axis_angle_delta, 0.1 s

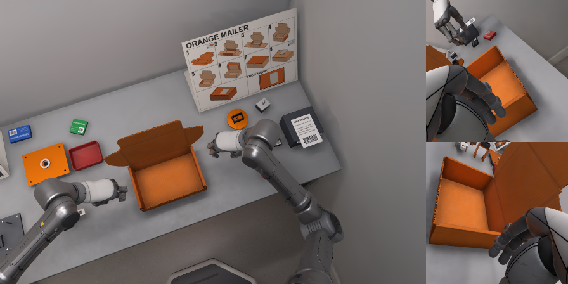R 559 -259 910, -1 0 -100, 52 85 -1, 37, tips 14 24 134, 26 77 135, 7 77 135, -11 44 71. L 541 138 913, 0 0 -100, -1 100 0, 30, tips 15 -28 134, 25 -74 135, 7 -74 135, -11 -44 72. Base. Camera 241 -99 2099, 30 -11 -95, -34 -94 0

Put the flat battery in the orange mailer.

right position: 0.2 -2.8 -0.1; rotation: -0.05 0.03 -1.00 9.0; gripper: 4.0; thumb: 0.0 -0.2 0.0; index: 0.0 0.0 0.0; middle: 0.0 0.2 0.0; ring: 0.0 0.0 0.0
left position: 0.0 0.0 -0.1; rotation: 0.78 0.62 -0.11 0.4; gripper: 3.1; thumb: 0.0 0.0 0.0; index: 0.0 0.0 0.0; middle: 0.0 0.0 0.0; ring: 0.0 0.0 0.0
base: 0.0 0.0 0.0
